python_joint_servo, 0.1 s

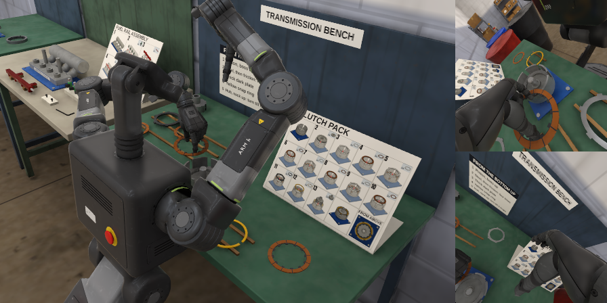R joints 137 6 -78 75 -88 103 -110, 434 49 1272, 0 0 -100, 100 0 0, 96, tips 15 -12 123, 21 106 124, 4 106 125, -13 107 122, -28 104 102. L joints 96 66 -80 115 123 -76 -51, 363 201 977, 0 0 -100, 17 99 0, 46, tips 2 2 124, 17 -77 127, 5 -40 64, -9 -38 59, -21 -38 54. Torso joints 239. Base. Camera -355 -711 1713, 59 60 -55, 72 -69 2
right.servo_j([2.399, 0.104, -1.364, 1.308, -1.534, 1.806, -1.924])
right.gripper.move(0.096)
right.move_thumb(0.015, -0.012, 0.123)
right.move_index(0.021, 0.106, 0.124)
right.move_middle(0.004, 0.106, 0.125)
right.move_ring(-0.013, 0.107, 0.122)
right.move_little(-0.028, 0.104, 0.102)
left.servo_j([1.680, 1.150, -1.399, 2.014, 2.152, -1.321, -0.893])
left.gripper.move(0.046)
left.move_thumb(0.002, 0.002, 0.124)
left.move_index(0.017, -0.077, 0.127)
left.move_middle(0.005, -0.040, 0.064)
left.move_ring(-0.009, -0.038, 0.059)
left.move_little(-0.021, -0.038, 0.054)
torso.move(0.239)
base.move(0.000, 0.000, 0.000)

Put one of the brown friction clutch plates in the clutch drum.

right.servo_j([2.400, 0.103, -1.363, 1.306, -1.533, 1.806, -1.924])
left.servo_j([1.687, 1.053, -1.382, 2.092, 2.124, -1.258, -0.761])
left.gripper.move(0.084)
left.move_thumb(-0.001, 0.028, 0.113)
left.move_index(0.017, -0.102, 0.124)
left.move_ring(-0.009, -0.038, 0.058)
left.move_little(-0.020, -0.038, 0.054)
